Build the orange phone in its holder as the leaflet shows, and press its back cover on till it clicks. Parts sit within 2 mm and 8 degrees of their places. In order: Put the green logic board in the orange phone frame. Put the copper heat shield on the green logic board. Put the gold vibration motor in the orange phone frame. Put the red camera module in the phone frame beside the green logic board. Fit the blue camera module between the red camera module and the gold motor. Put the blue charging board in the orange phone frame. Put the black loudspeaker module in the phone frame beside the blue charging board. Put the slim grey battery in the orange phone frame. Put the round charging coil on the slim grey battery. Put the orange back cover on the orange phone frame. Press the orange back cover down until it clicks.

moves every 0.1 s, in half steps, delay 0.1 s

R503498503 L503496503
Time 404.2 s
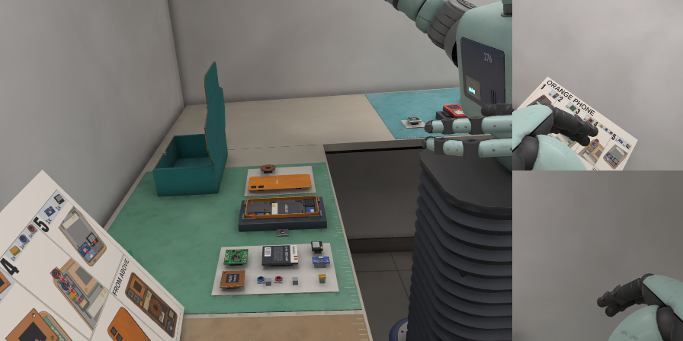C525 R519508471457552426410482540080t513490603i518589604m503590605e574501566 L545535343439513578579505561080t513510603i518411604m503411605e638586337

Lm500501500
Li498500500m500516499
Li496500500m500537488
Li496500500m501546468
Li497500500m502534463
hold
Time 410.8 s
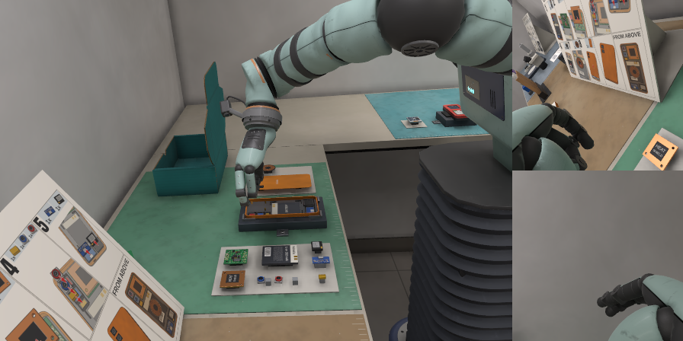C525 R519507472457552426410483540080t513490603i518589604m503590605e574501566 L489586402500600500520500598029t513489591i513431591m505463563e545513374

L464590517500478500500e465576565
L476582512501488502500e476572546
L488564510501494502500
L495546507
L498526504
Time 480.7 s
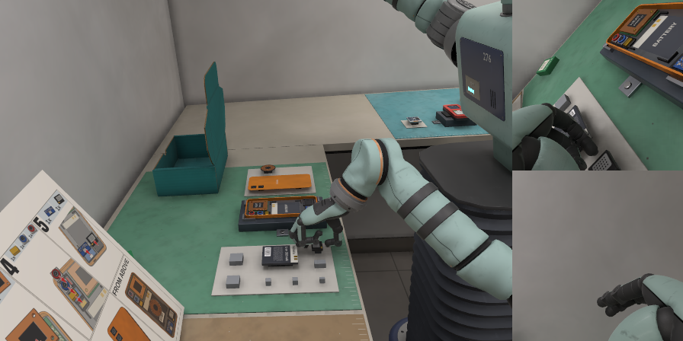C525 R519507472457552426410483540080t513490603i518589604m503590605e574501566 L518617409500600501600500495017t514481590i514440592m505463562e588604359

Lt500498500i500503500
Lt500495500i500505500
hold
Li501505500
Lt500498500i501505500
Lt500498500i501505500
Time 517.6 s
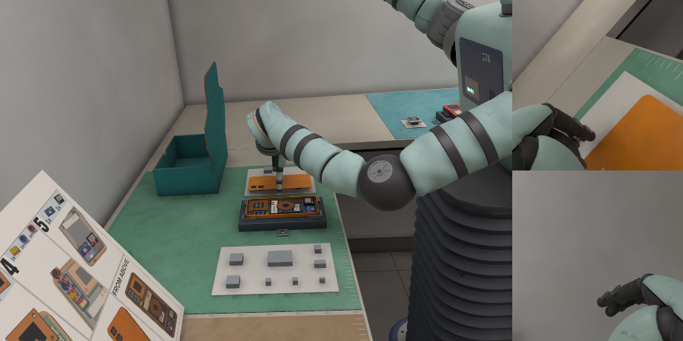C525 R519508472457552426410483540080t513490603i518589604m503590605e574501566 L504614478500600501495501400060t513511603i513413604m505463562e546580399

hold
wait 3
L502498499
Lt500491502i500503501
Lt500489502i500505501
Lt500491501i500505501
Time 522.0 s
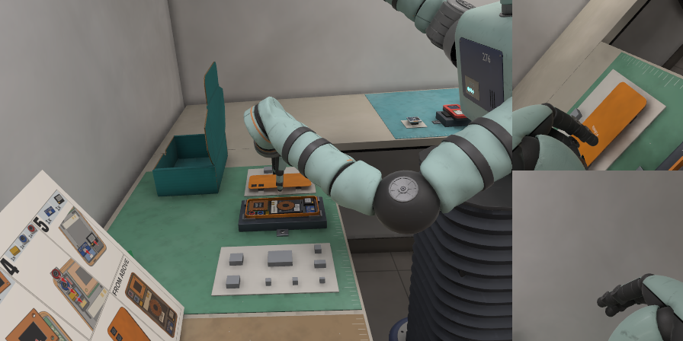C525 R519507472457552426410483540080t513490603i518589604m503590605e574501566 L503605457500600501495501400025t512480604i513420605m505464563e547578381

Lt500498500i500505500
Lt500496500i500505500
Lt500496500i500505500
Li500505500
Lt500497500i500505500
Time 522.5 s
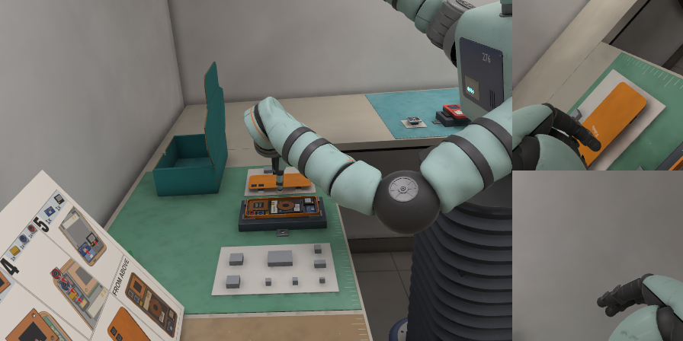C525 R519507472457552426410483540080t513490603i518589604m503590605e574501566 L503605457500600501495501400018t513476605i513428605m505463563e547578381

Lt500496500i500505500
Lt500496500i500505500
Lt500496500i500505500
Lt500495500i500505500
Lt500495500i500505500
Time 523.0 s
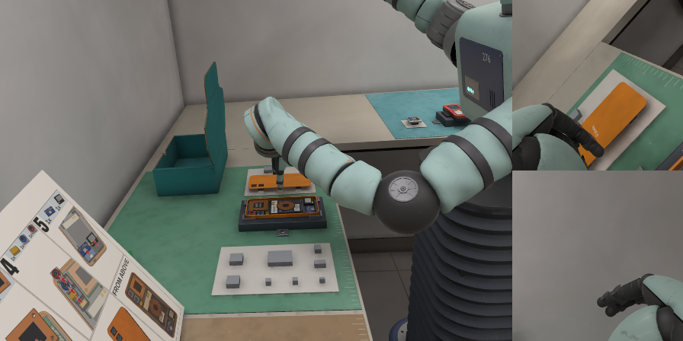C525 R519507472457552426410483540080t513490603i518589604m503590605e574501566 L503605457500600501495501400009t513471605i513436605m505463563e547578381

Lt500495500i500505500
Lt500495500i500505500
Li500505500
Li500505500
Li500505500
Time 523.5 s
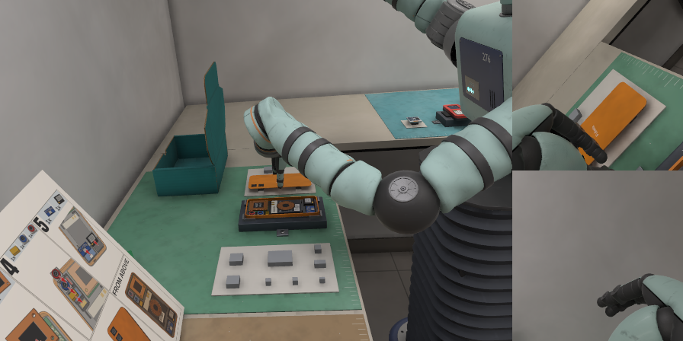C525 R519507472457552426410483540080t513490603i518589604m503590605e574501566 L503605457500600501495501400000t513464605i513443605m505463563e547578381

Li500505500
L503496500t500511500i500501500
L502494506t500517500i500494500
L502494509t500520500i500487500
L502494509t500520499i500483500
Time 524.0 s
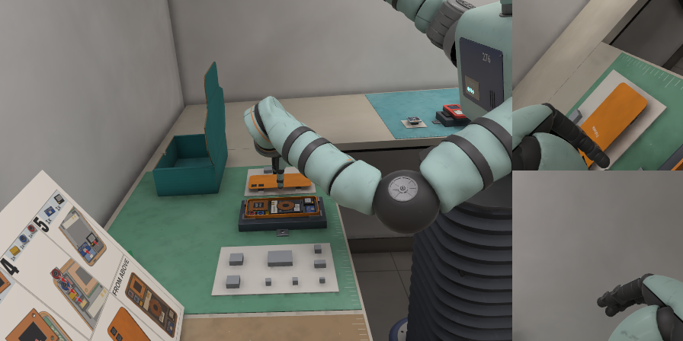C525 R519507472457552426410483540080t513490603i518589604m503590605e574501566 L504605457500600501495501400004t513472605i513447605m505463563e547578381

L503492510t500519499i500482500
L503492510t500519500i500482500
L502494512t500519499i500483499
L501496514t500515498i500487498
L503496519i500493498
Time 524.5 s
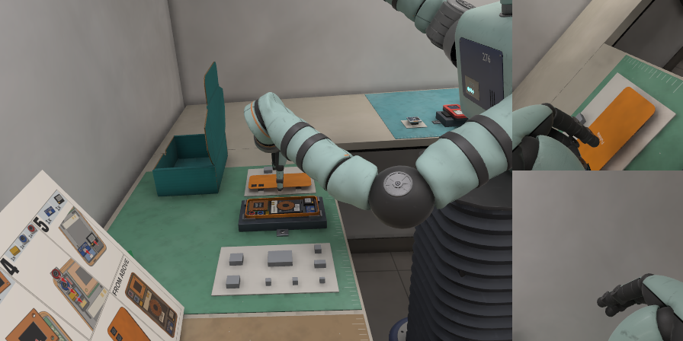C525 R519507472457552426410483540080t513490603i518589604m503590605e574501566 L504604460500600501495501400048t513502605i513418606m505463563e546577383

L504498523t500504499
L503498526
L502498524
L503498526
L502498527
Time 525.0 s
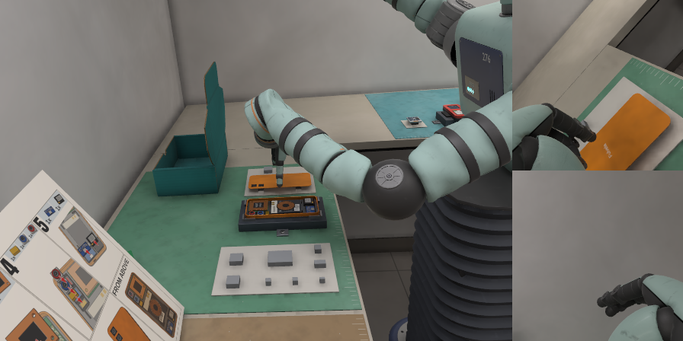C525 R519507472457552426410483540080t513490603i518589604m503590605e574501566 L504604467500600501495501400059t513510603i513414605m505463563e545576388

L502498524
L501502520
L503504519
L504504517
L503504516
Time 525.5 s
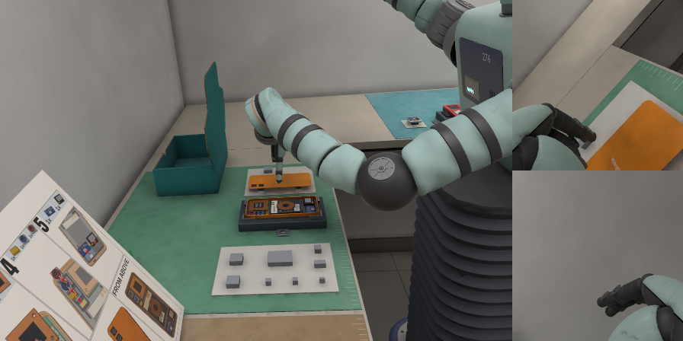C525 R519507472457552426410483540080t513490603i518589604m503590605e574501566 L504605474500600501495501400059t513510603i513414605m505463563e544576394

L501504517
L501504517
L501504514
L503504510
L503504503
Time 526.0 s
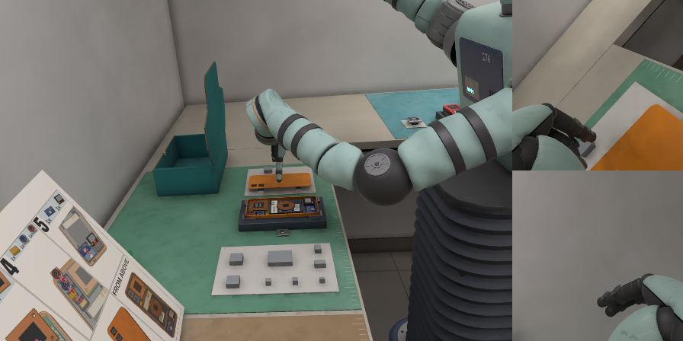C525 R519507472457552426410483540080t513490603i518589604m503590605e574501566 L504607479500600501495501400059t513510603i513414605m505463563e544576398

L501504502
L503504503
L503504503
L503504503
L503504500
